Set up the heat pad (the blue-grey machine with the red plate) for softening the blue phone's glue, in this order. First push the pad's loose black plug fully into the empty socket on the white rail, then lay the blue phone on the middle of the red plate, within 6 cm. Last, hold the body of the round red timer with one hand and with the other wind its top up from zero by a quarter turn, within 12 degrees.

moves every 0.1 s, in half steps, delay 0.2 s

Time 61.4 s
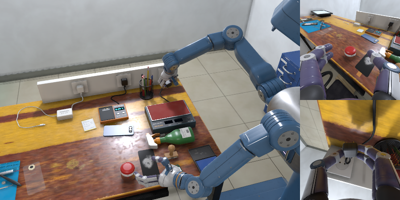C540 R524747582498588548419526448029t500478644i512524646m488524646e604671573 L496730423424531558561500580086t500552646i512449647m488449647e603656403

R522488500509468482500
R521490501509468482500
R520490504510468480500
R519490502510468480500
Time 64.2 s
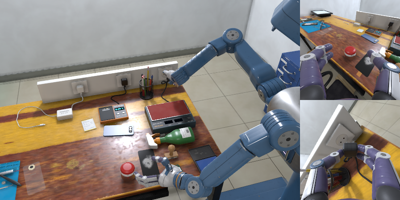C540 R527742586485559579581553475029t500478644i512524646m488524646e606678576 L496730423424531558561500580086t500552646i512449647m488449647e603656403

R510502517513476472500
R510504517513476472500
R509504518513476472500
R510504517512476470500
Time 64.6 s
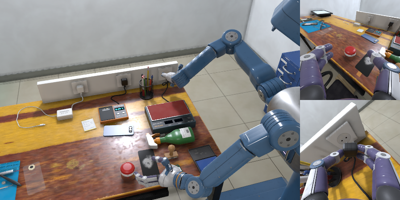C540 R526744588483555582593537494029t500478644i512524646m488524646e605679576 L496730423424531557561500580086t500552646i512449647m488449647e603656403

R509504520512478470500
R509506518513478472500
R509504518511478472500
R510504515512480474500
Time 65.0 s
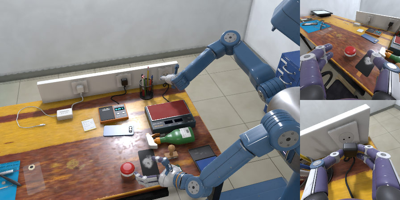C540 R525746590481551584598517512029t500478644i512524646m488524646e604680576 L496730423424531557561500580086t500552646i512449647m488449647e603656403

R511502515508484480500
R512500512505490487500
R512496512503496492500
hold
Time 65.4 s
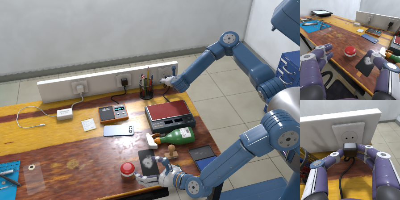C540 R524747590478549585597501524029t500478644i512524646m488524646e604682577 L496730423424531558561500580086t500552646i512449647m488449647e603656403

hold
R515494508500498500500
hold
hold
